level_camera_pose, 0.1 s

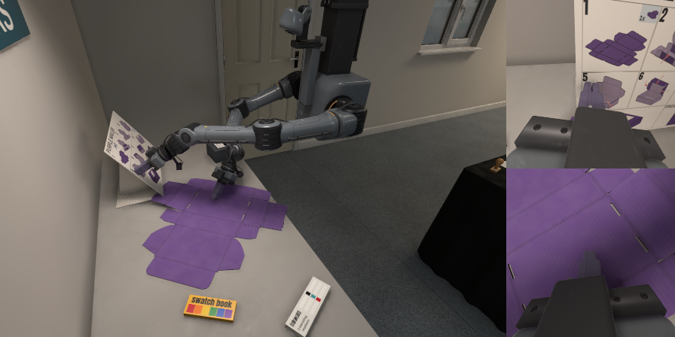R -151 739 904, -40 75 -53, -80 0 60, 0. L -448 609 902, -83 55 -11, -12 1 99, 1. Base. Camera 760, 1 55 84, 100 -2 0
R462685476460575447420500560000 L388652476417555489488501599001 B500500500

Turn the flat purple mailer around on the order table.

R464688476462576448420500560000 L387653477417554490489501599005
